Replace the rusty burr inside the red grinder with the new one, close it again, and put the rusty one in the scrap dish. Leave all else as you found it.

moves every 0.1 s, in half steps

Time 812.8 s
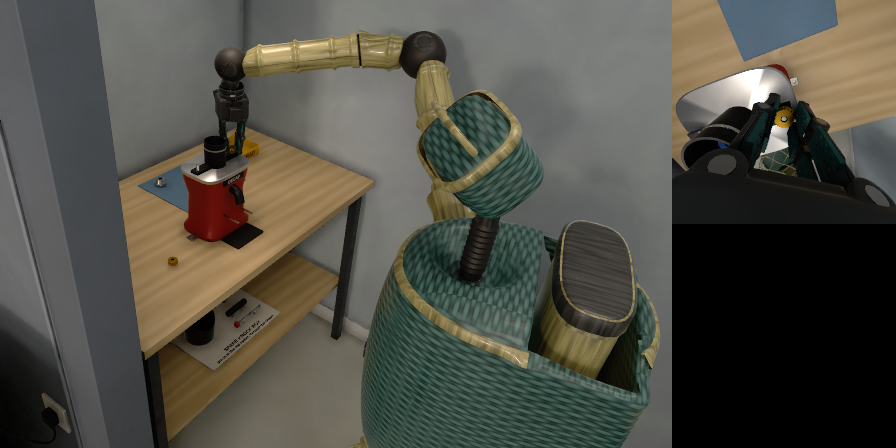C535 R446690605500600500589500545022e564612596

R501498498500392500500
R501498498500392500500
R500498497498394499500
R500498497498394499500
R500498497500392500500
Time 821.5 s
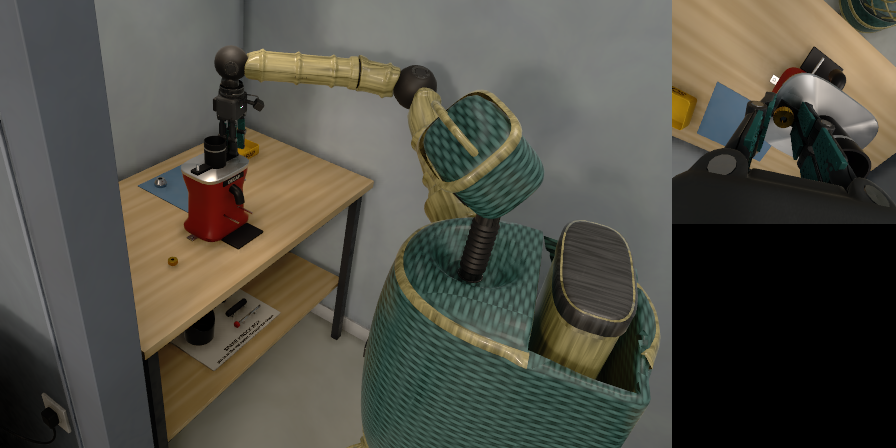C535 R446689605501600500467500406031e566639610

R500476500502560501500
R502478501502584501500
R502486501500600500500
R500496500500606500500
R500498500500606500500
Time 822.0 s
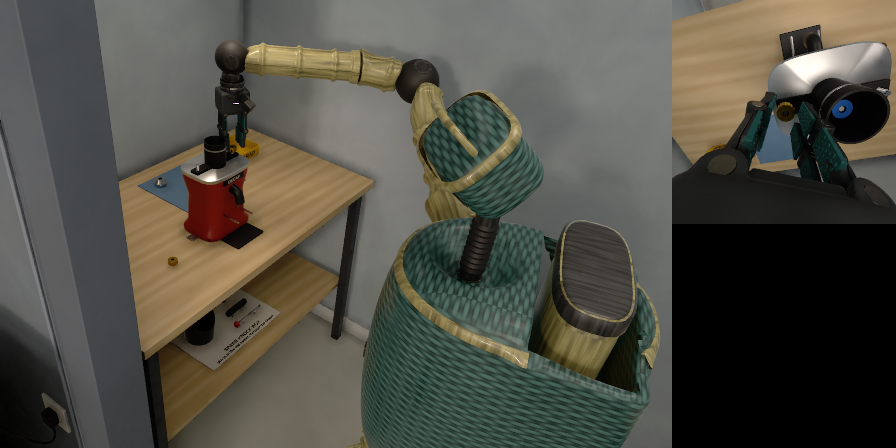C535 R446686606500600500412500453031e566634609

R501498498500606500500
R501498498500606500500
R500498500500604500500
R500500500500604500500
R500498497500606500500
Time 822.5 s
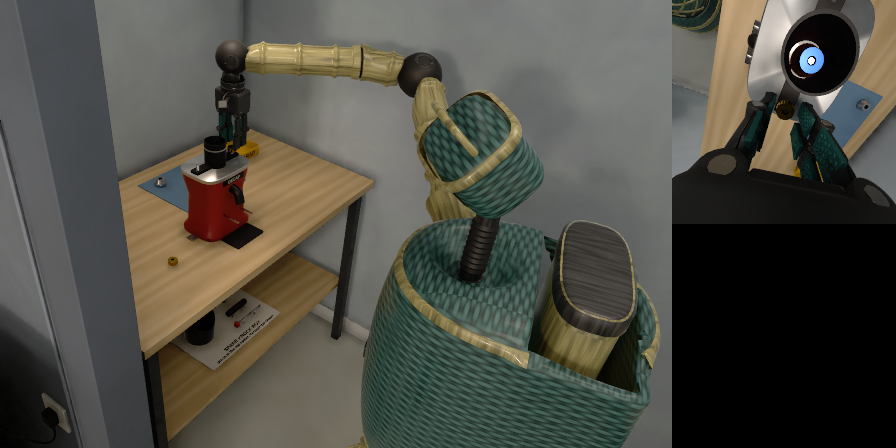C535 R446686606500600499417500556031e566629606

R500498497501606498500
R501498498501606498500
R500498500502606501500
R498498499502606501500
R500498497500606500500
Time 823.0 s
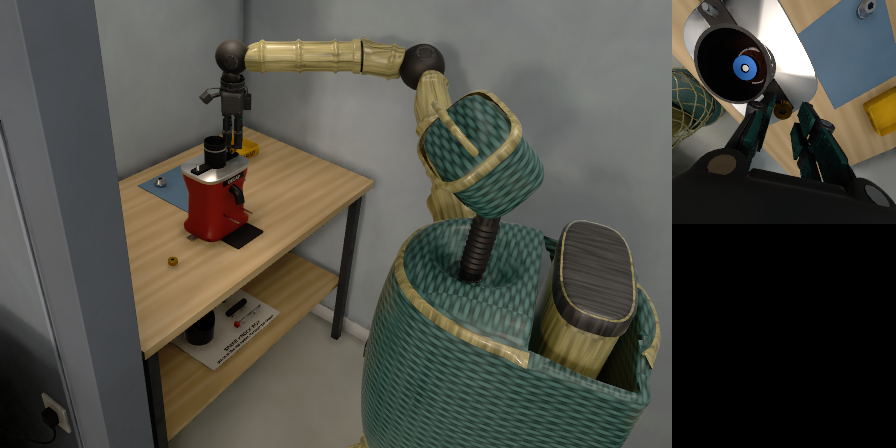C535 R446686606500600500501500600031e566622603

R500500497500606500500
R501498498500606500500
R501498498500608500500
R500500497501610498500
R498504496503610500500
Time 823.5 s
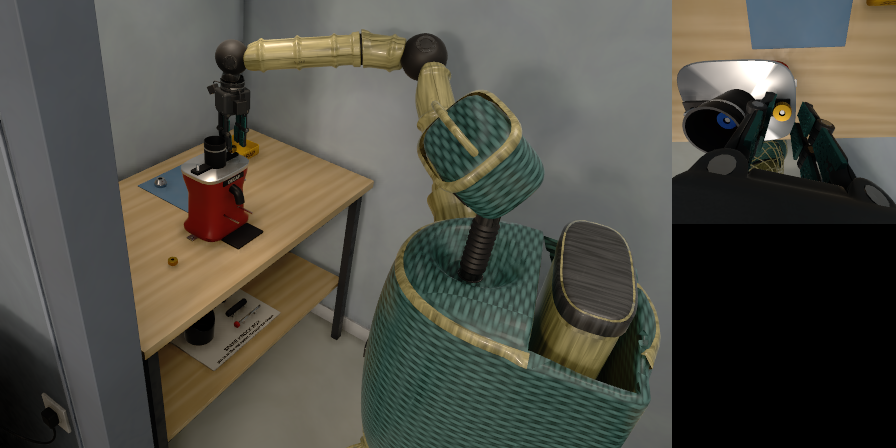C535 R446686605500600500585500553031e565614598

R498510496502610501500
R500518497500612500500
R500520497500602500500
R500510497500580500500
R500500497500552500484
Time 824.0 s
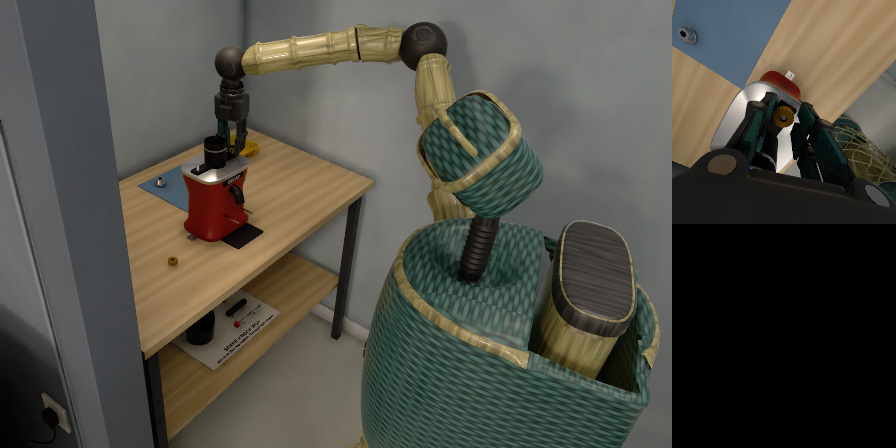C535 R446690605500600500595500468031e562606591

R501498498500524500500
hold
R501500498
hold
R501500498501500498492
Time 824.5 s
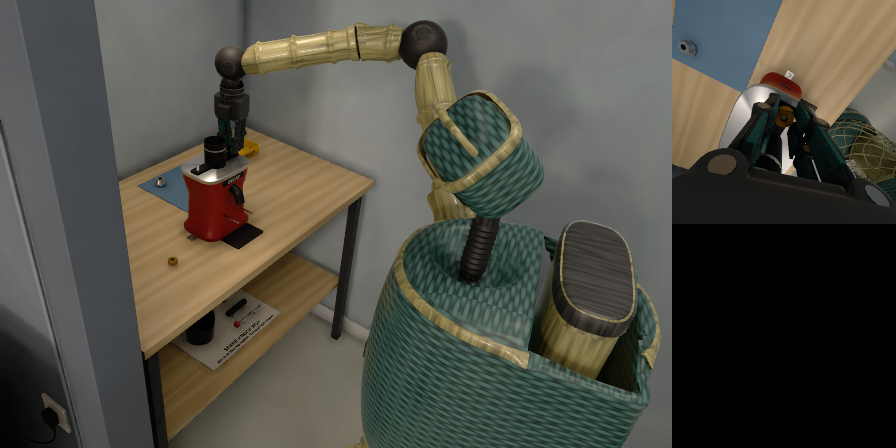C535 R446689605500600500593500463022e562605590

hold
hold
R501500498500454500500
R501500498500408500500
R501500498500388500500
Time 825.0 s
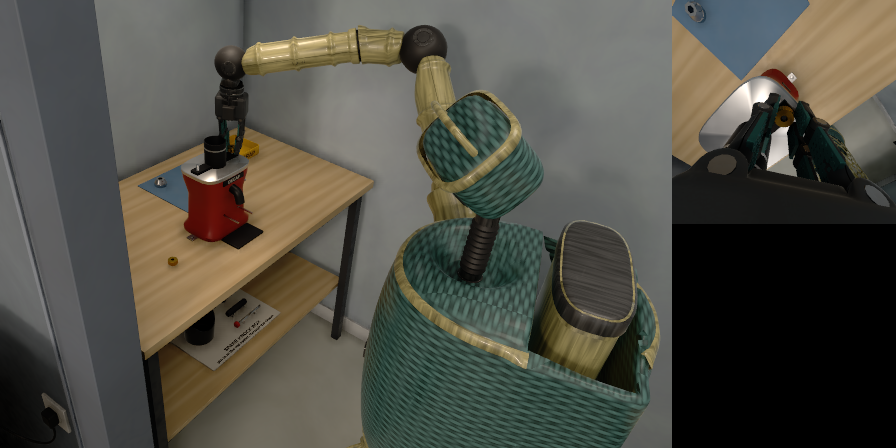C535 R446689605500600500600500504022e563608593

R501500498500386500500
R501500498498386499500
R501500498498388499500
R501500498500390500500
R500500497500390500500
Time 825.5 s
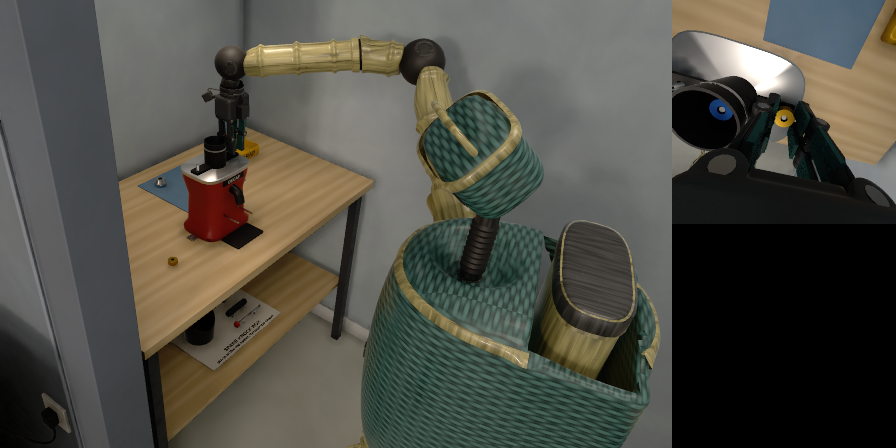C535 R446689605500600500548500588022e565618600

R500500497498392499500
R501500498498392499500
R501500498500392500500
R501500498500394500500
R500500497498394499500
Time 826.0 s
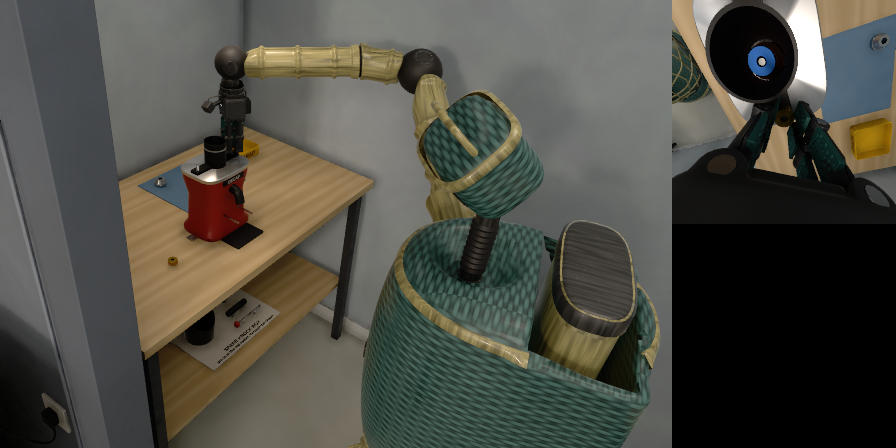C535 R446689605500600500453500588022e566626605

R500500497498392499500
R500500497500392500500
R500500497500394500500
R500500497498394499500
R500500497498394499500
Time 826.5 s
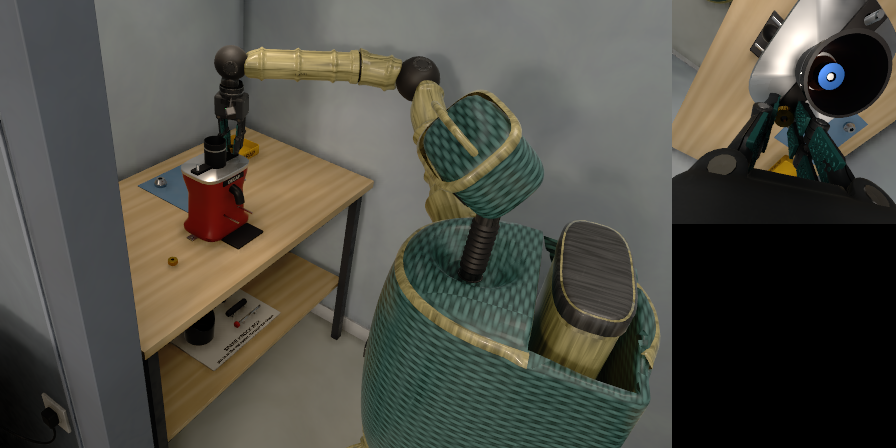C535 R446689605500600500402500518022e566632608

R501500496500394500500
R501500496500394500500
R501500496498392499500
R501498496498392499500
R500496497500394500500
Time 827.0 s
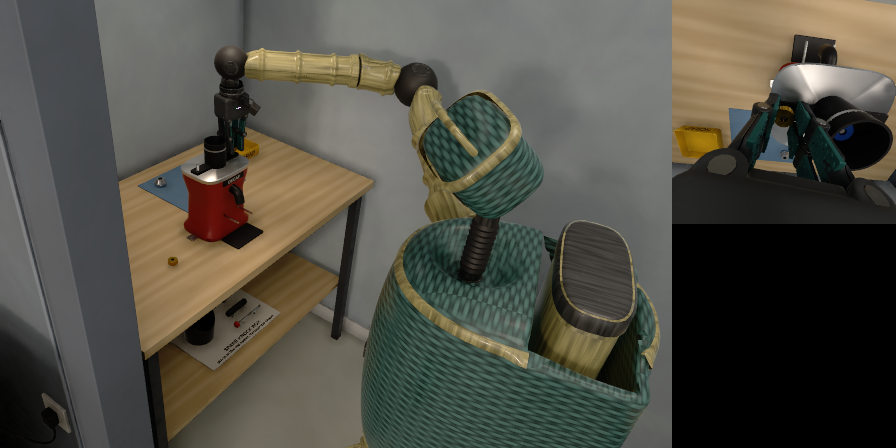C535 R446689605500600500438500421022e566637610

R500494497500398500500
R501490498500416500500
R501488498500438500500
R501494498500466500500
R500498497
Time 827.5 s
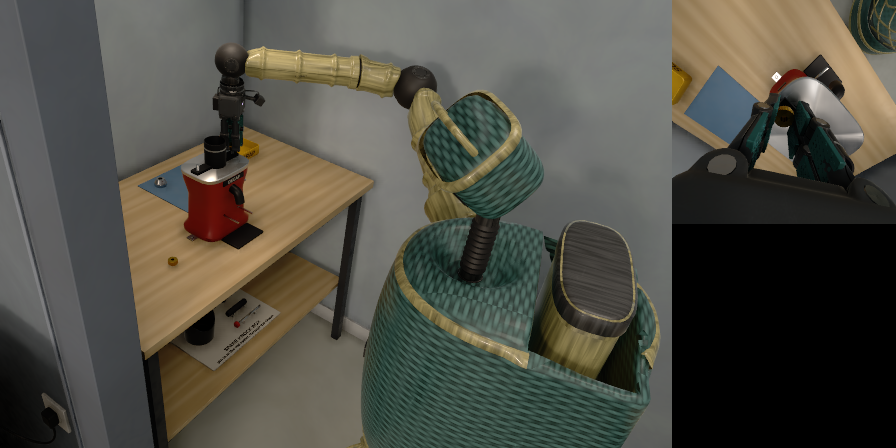C535 R446688605500600500491500400022e566639611

hold
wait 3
R500496497
R501496496
hold
hold
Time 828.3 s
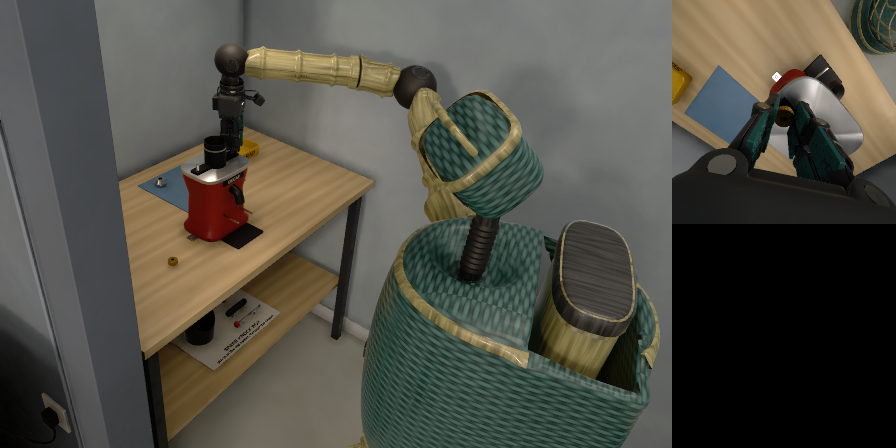C535 R446687605500600500491500400022e566639610

R501470496
R501440496
R500410497
R497398493500506500500
R494420464501536498500
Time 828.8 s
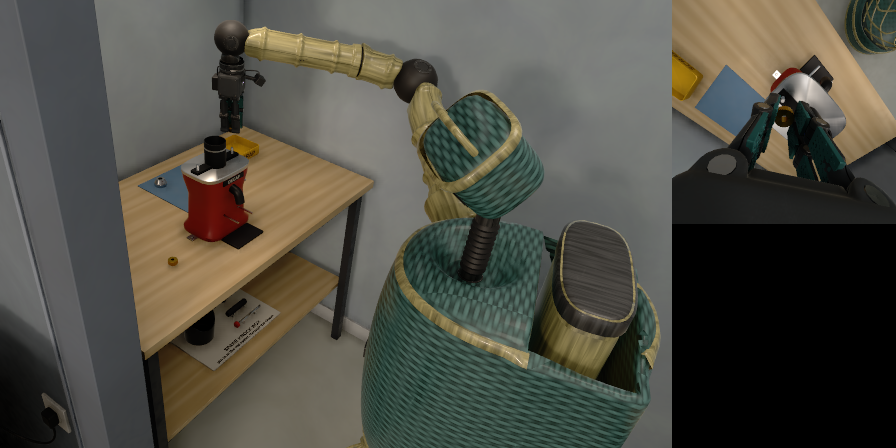C535 R446671604499600500489500401022e564633608

R491452434501570498500
R486486413501584498500e486442468
R485516408500586500500e492430460
R487534406499586502500e490440463
R485542408499588502500
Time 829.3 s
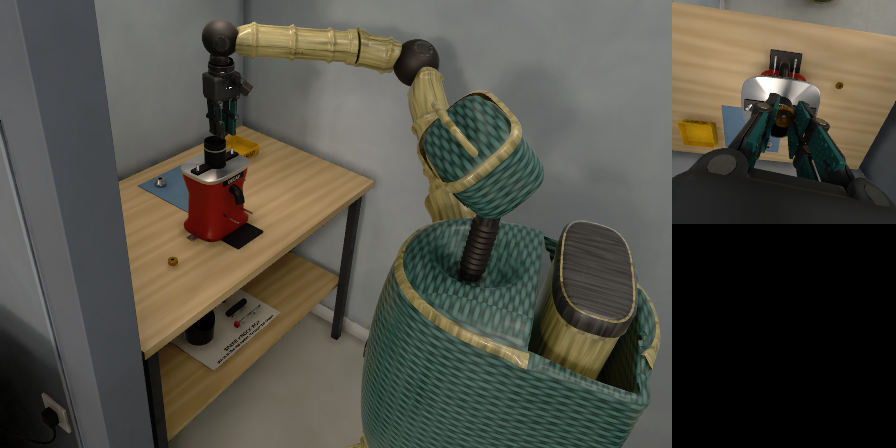C535 R442669583500600501426501433022e561618599

R484548409499588502500
R486554411500588500500
R486558411499588502500
R486562413499590502500
R488572417497592500500
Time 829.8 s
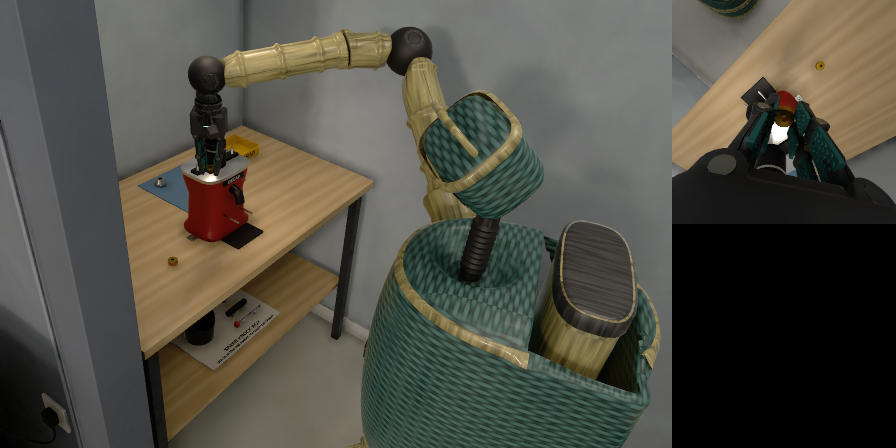C535 R438683559500600501400500509022e553609590

R488580422499592502500e456466455
R489590430500594500500e449466451
R491596437500598500500e444470447
R492606450499600502500e442478448
R494614461499602502500e436482446
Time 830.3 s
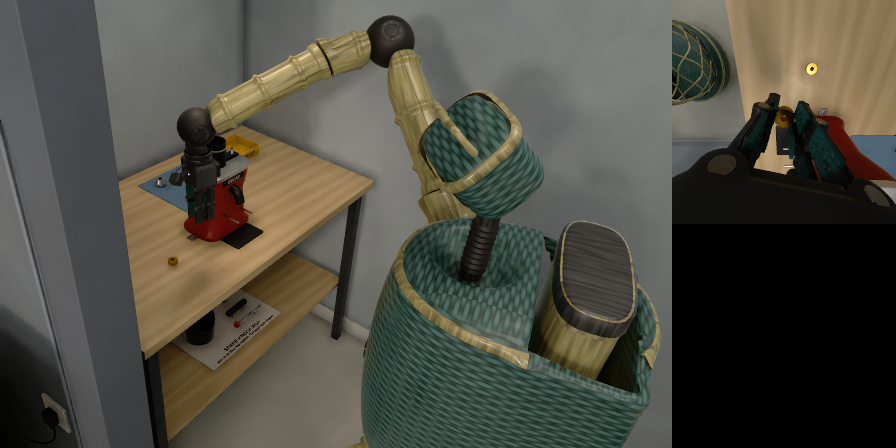C535 R435708542501600500444500583022e538600577

R497616473499590502500e434492452
R498616486500570503500e435504460
R501604496502544501500e444518474
R500584500500518500500e455524490
R500562500
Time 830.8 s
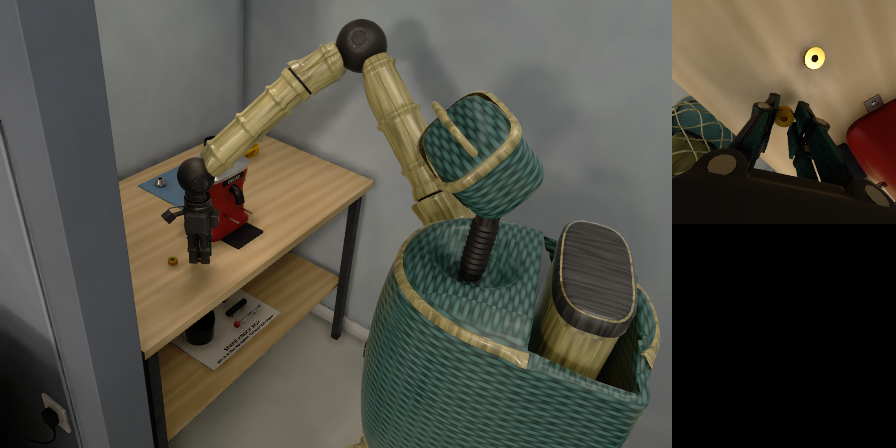C535 R435736538501600500496500600022e522602568

R500542500
R501524498
hold
hold
hold
hold
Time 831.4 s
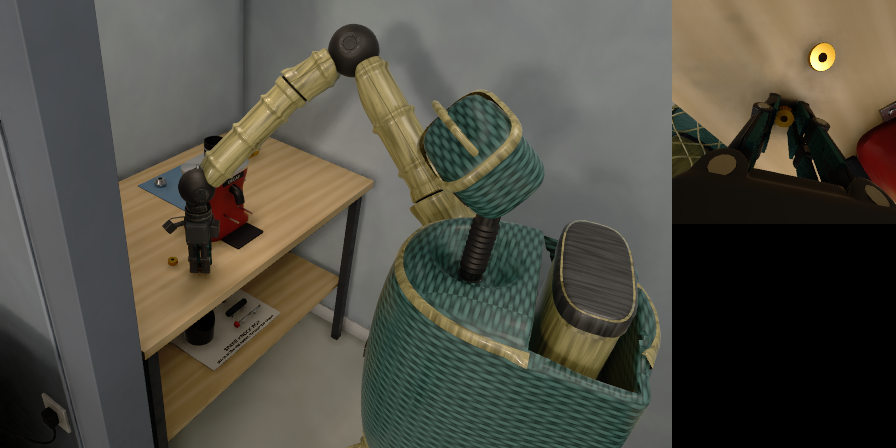C535 R435742538500600500495500600022e519605568

Re507520525
Re515538548
Re518548557
Re518552557
Re516554553
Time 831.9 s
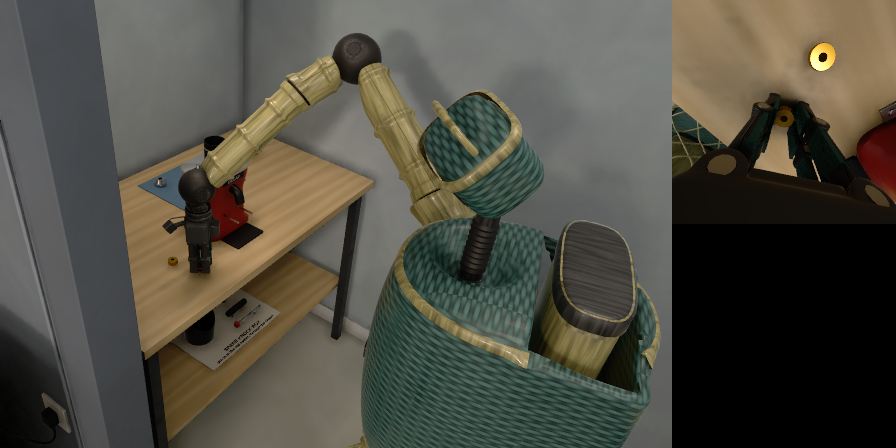C535 R435742538500600500495500600022e523614579

Re516556553
Re515558551
Re510542534
hold
hold
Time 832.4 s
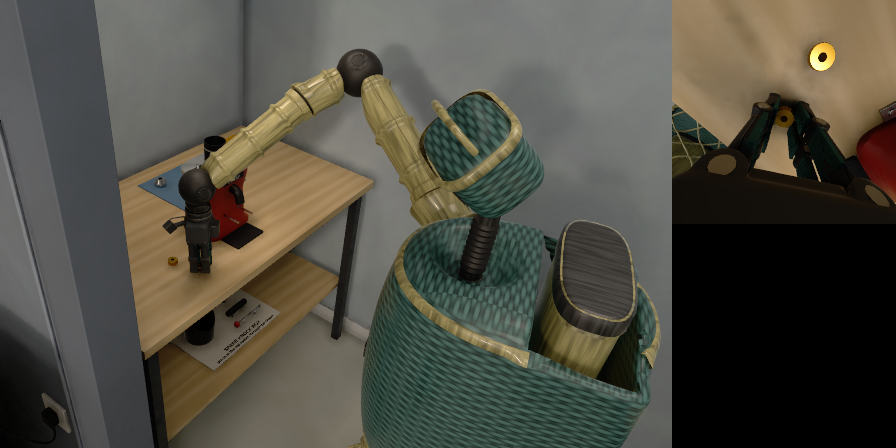C535 R435742538500600500495500600022e526625589

hold
R500502500500500500514
hold
hold
hold
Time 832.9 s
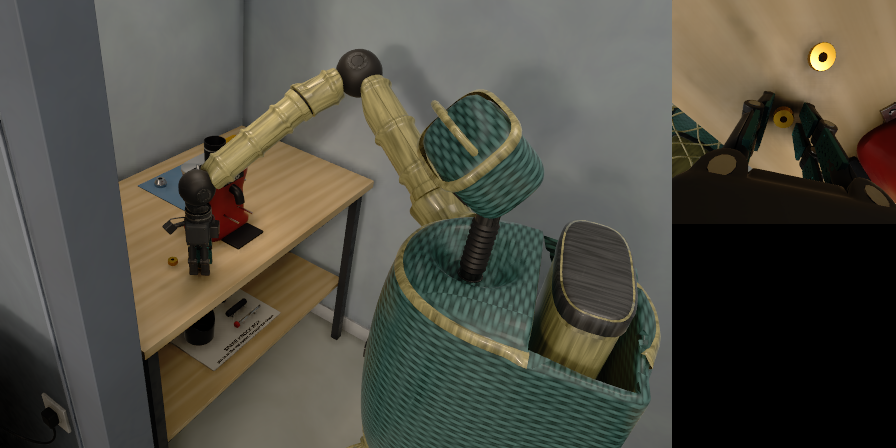C535 R435743538500600500495500600036e526625589

R498482499500502503500
R498454499502504504500
R502422501507510510500
R501398506512516521500
R501384513516522529500
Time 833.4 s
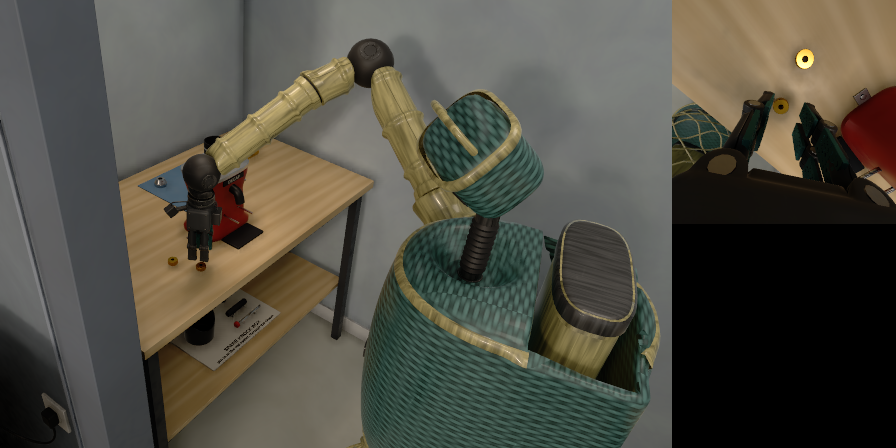C535 R435728539492600505503495600036e534616587

R505380521516526532500
R508380533515526533540
R511382545513526534540
R515388558513526534540
R518398570511524535530
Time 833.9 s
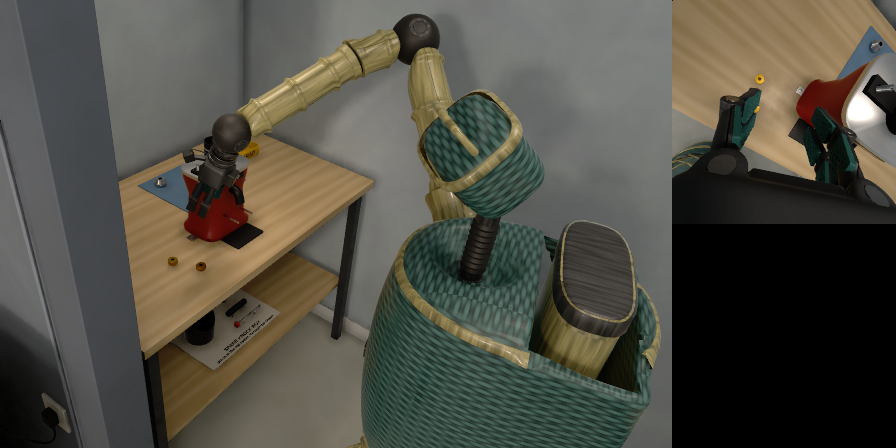C535 R438696549465591523530488595078e558599584

R522410582510522537500
R525422595509522539500e608514529
R527436599509522536500e600530536
R527450596507518535500e592540537
R523464584506514529500e577554544
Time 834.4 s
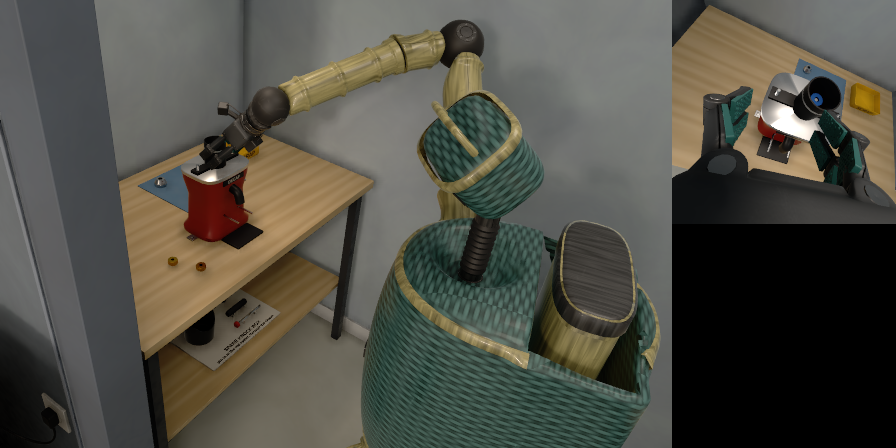C535 R444678571444575537549494587085e586603592

R519476566505512524500e557572551
R510488544503508517500e534564542
R503496520e515532521
Re501508506
hold
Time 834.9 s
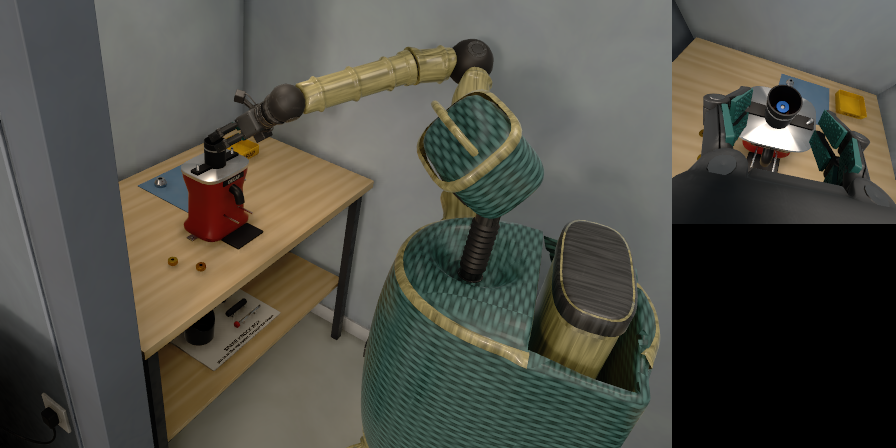C535 R447673584436564542555501583085e595615600

hold
hold
hold
R500500500
hold
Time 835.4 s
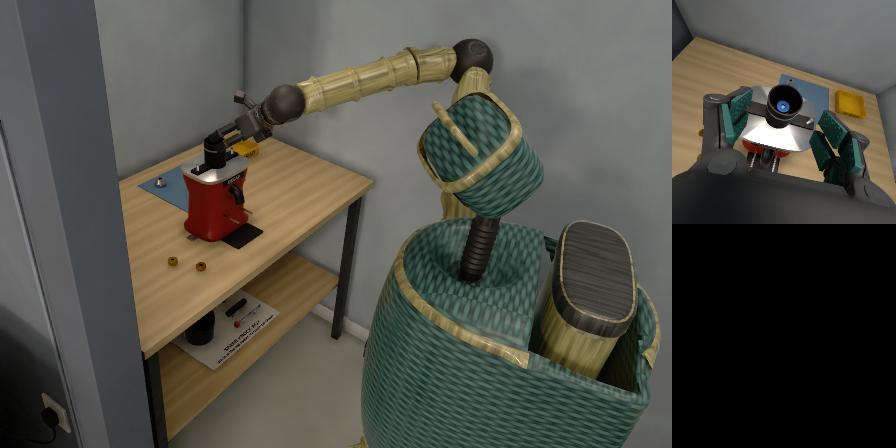C535 R447673584436564543556500583085e595615600

hold
hold
hold
R485516507e483518513
R471532516e468536524
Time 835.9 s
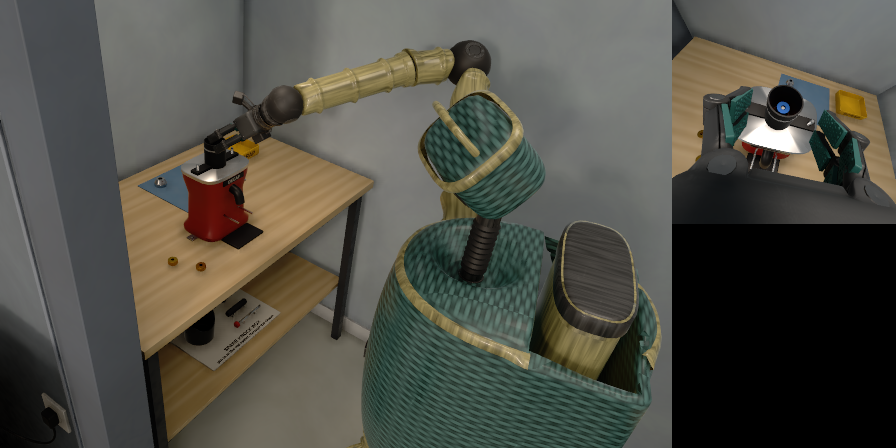C535 R445675585436564543556500583085e594617601

R460544525e461530519
R460542525e461516509
R467534518
R475526514
R483518513
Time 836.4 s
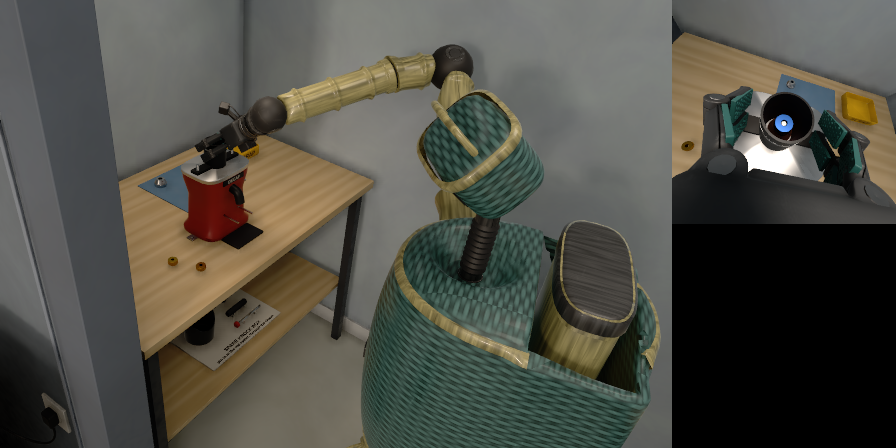C535 R437684590436564543556500583085e584621604

R490510507500500500461
hold
hold
hold
R498500499
hold
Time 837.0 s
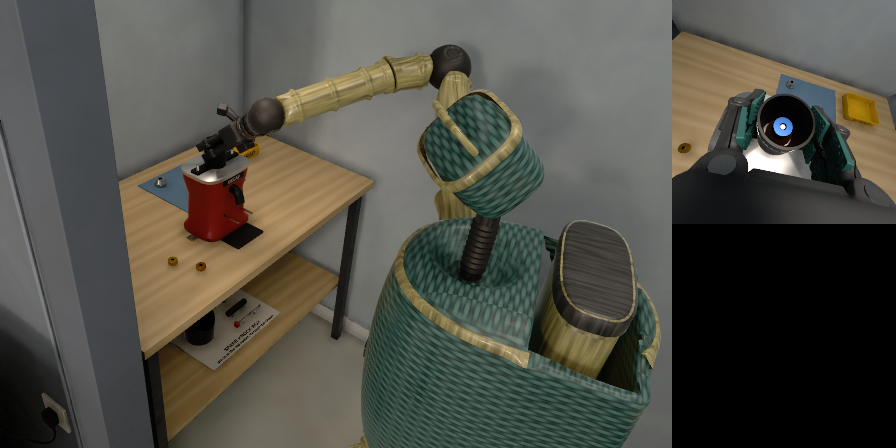C535 R436686592437565543556500583057e583621604

hold
hold
R498484499
R500468497
R500446497
R494430491502498501500
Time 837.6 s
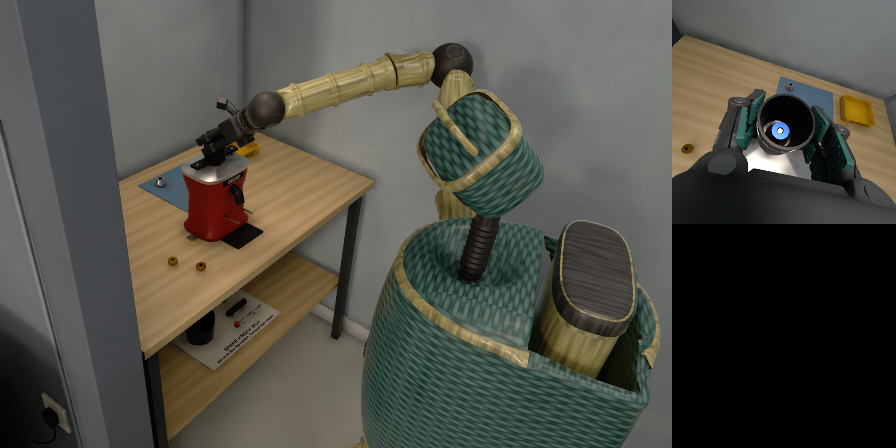C535 R436682592437565543556500583057e584619603

R471428462500494500500
R448436432500490500500
R430460409500488500500
R422486399502488501500
R423518402500486503500
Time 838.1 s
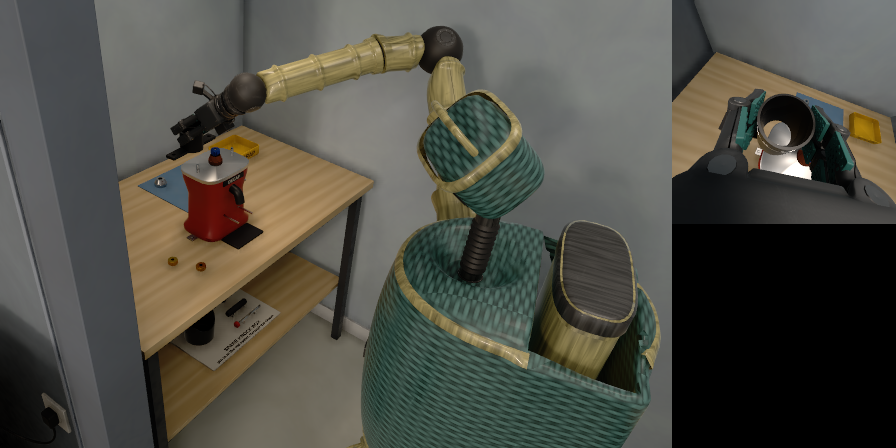C535 R422667574433564537549500587057e570607594

R427548407499486502500
R440580422500486500500
R453600439500486500500
R467616456499486502500
R480626470499486502500
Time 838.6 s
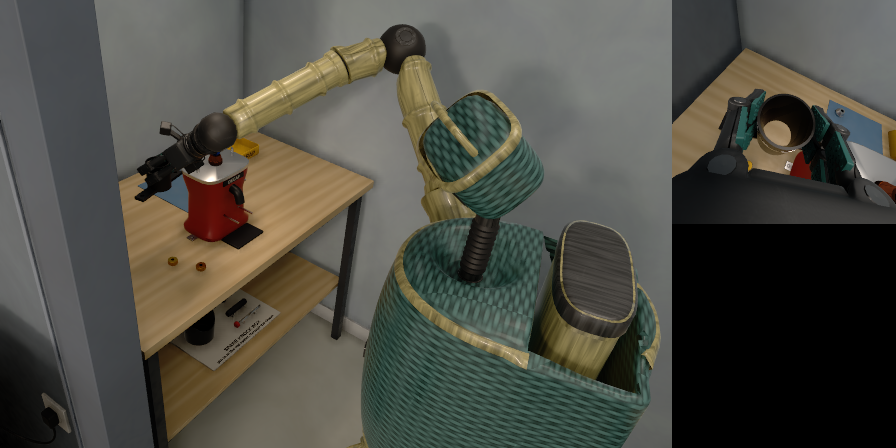C535 R406688555429564529538500593057e548609589

R489632482500486500500
R494632491500488500500
R501628496499490502500
R503620500
R504602501
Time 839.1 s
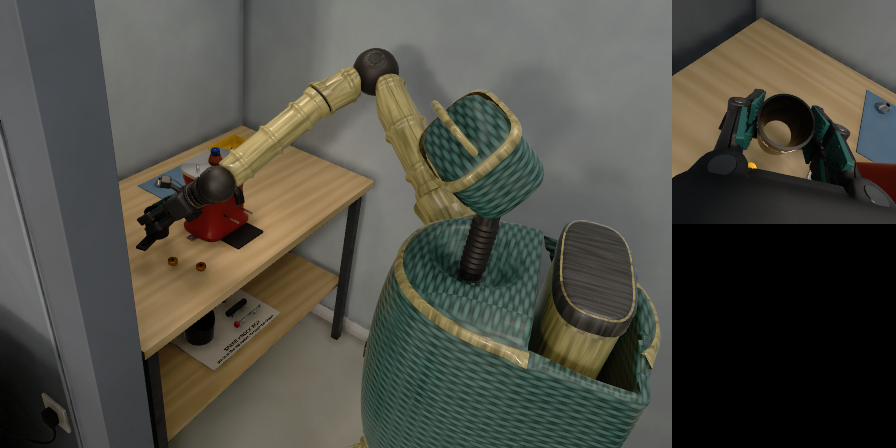C535 R404719552426564522529500596057e535627595

R503582500
R503558500
R503538500
R503518500
hold
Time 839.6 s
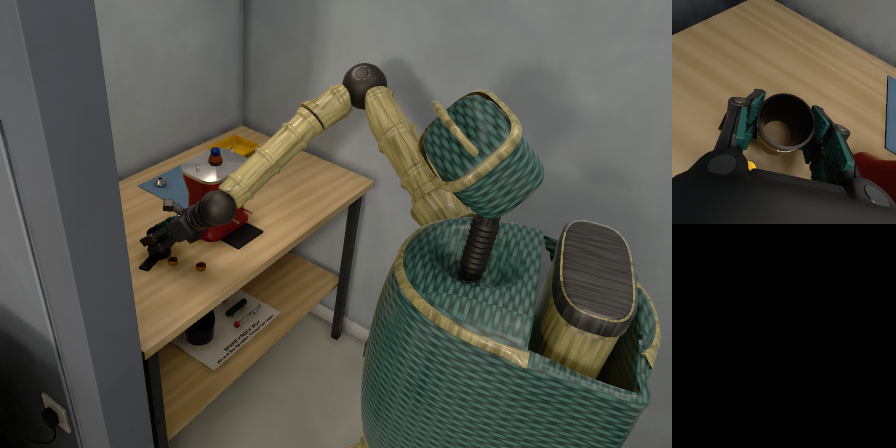C535 R404736552426563522529500596057e531636598

hold
R500506500500500497523
hold
R500502500
hold
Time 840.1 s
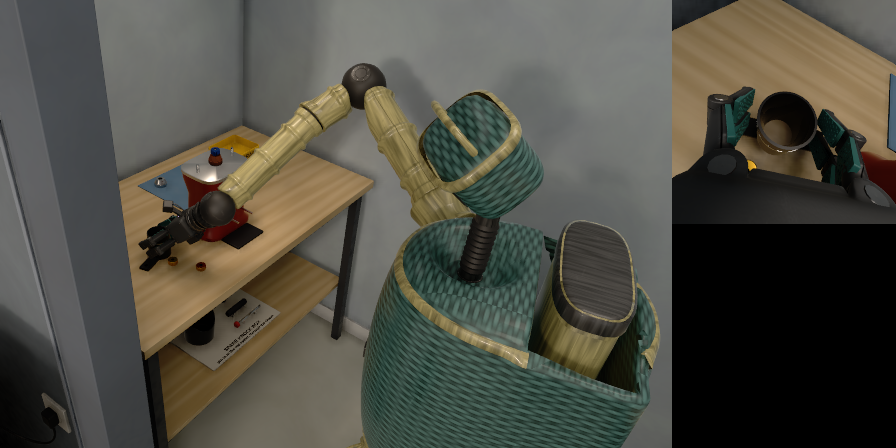C535 R404737552427564522529500596080e531636597

R501492498
R500470500493506500500
R500440500482514497500
R503414502463534493500
R505400504445552490500
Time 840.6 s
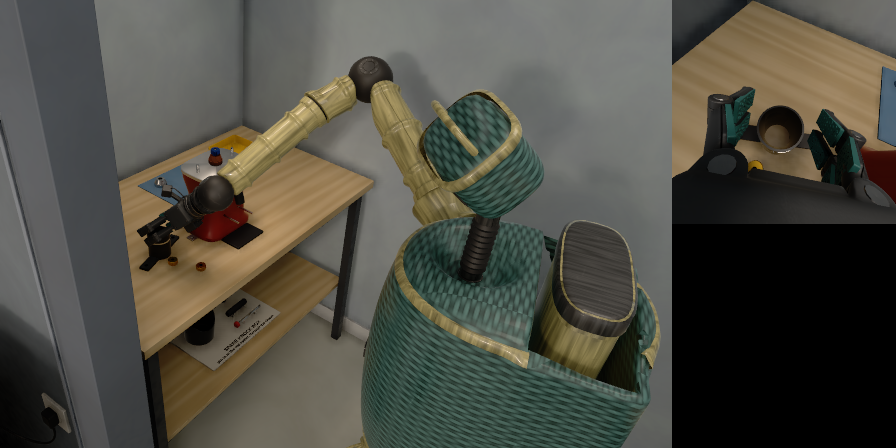C535 R405725553431569521541513590080e535630597

R509392511435566487500
R516388519432574485500
R524388528435582485500
R533390536440586481460
R542398551444592479500e533482502
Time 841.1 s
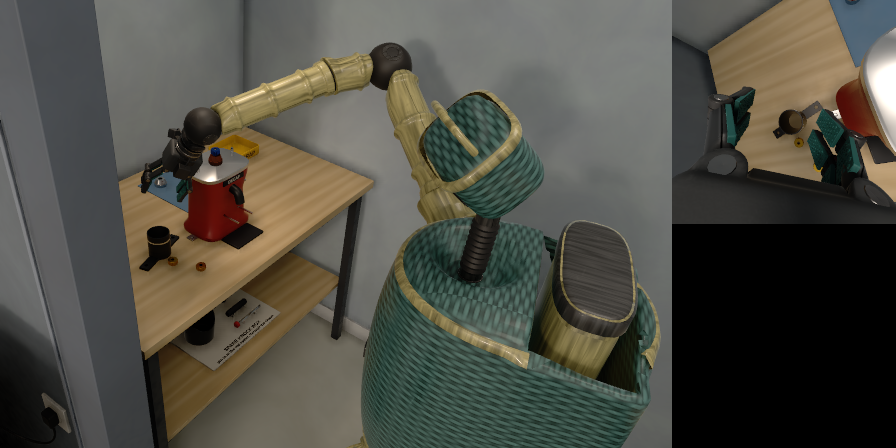C535 R409699558451586516584542534080e545621596

R552408565448596477500
R562428577454598474500
R568440584463598473500
R569458585471596472500
R566474583478590472500
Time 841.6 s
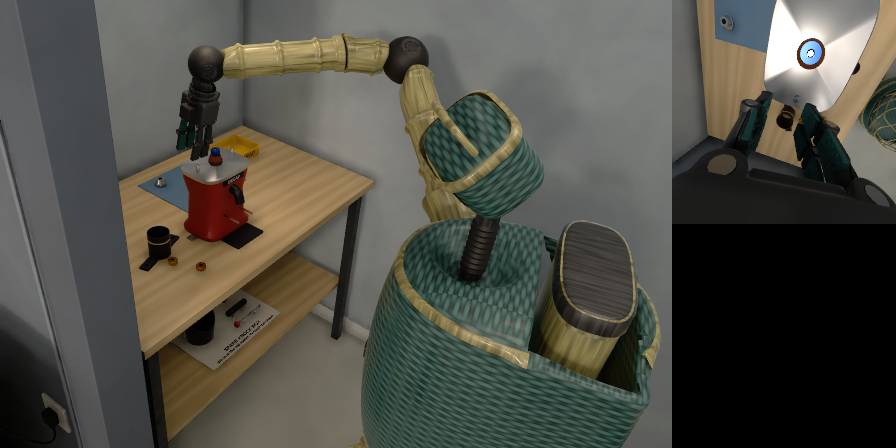C535 R427678579483599504574515434040e554616596

R554486572486576475500
R543492556491560479500
R527496534496538485500
R512498514
hold
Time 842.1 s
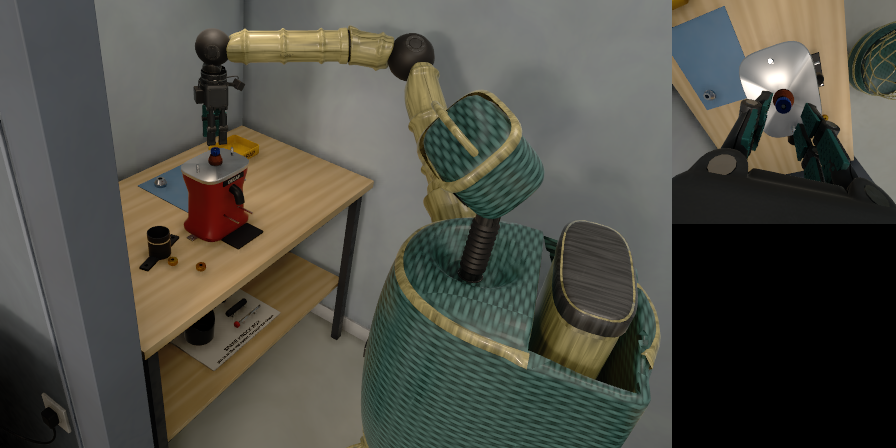C535 R437676591499600500538500408040e557614596

hold
R500522500
R500544500
R500548500
R500534500
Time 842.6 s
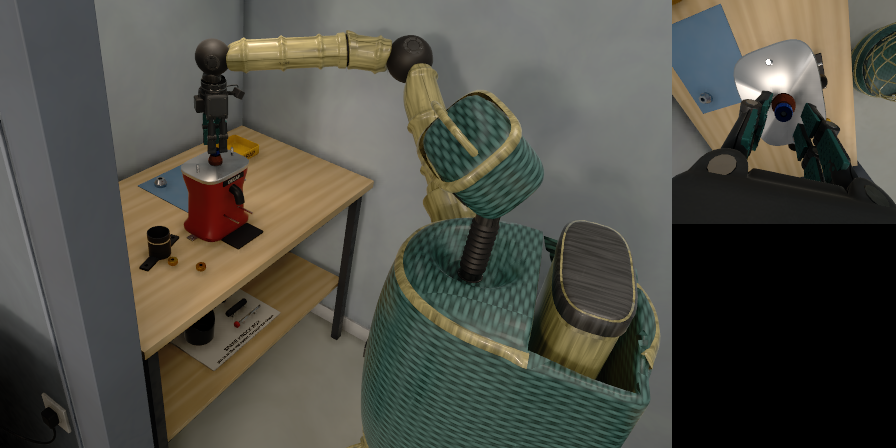C535 R437683591500600500538500408040e556616597

R501518498e500512507
R501510498500500500475
hold
hold
hold
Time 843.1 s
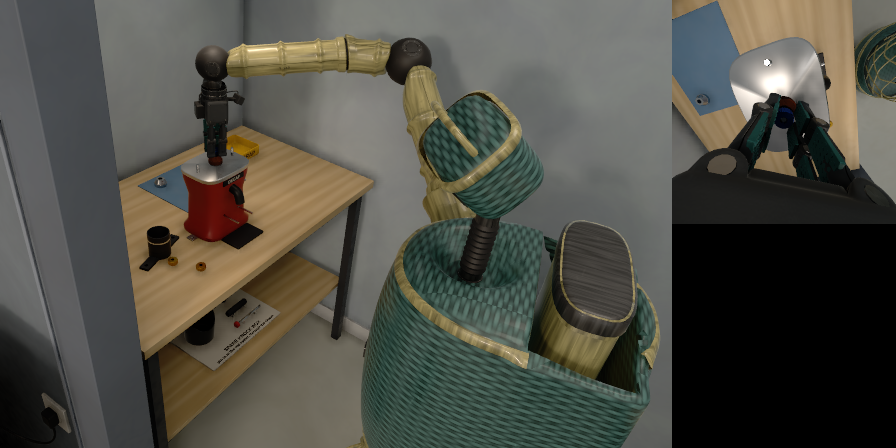C535 R437686591500600500538500408022e556618598

hold
R500500497500500500493
R500500497500500500504
hold
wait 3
R500500497500456500500
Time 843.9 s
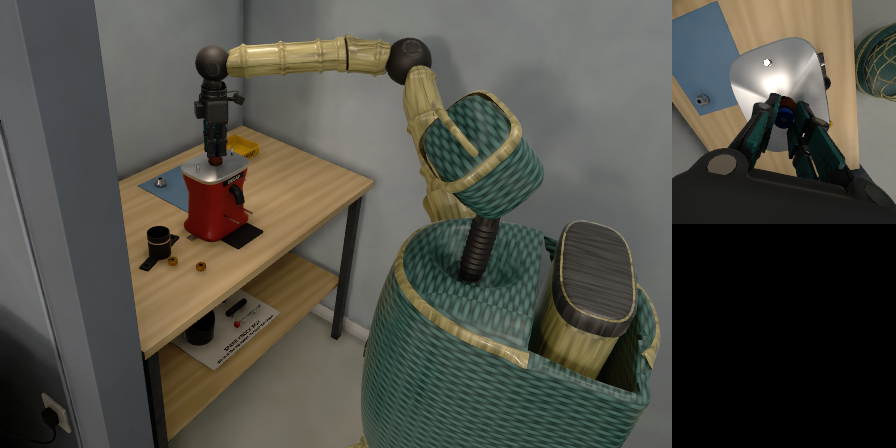C535 R437686591500600500538500408021e556618598

R500500497500412500500
R500500497500392500500
R500500497500390500500
R500500497500392500500
R500500497500392500500e500532517
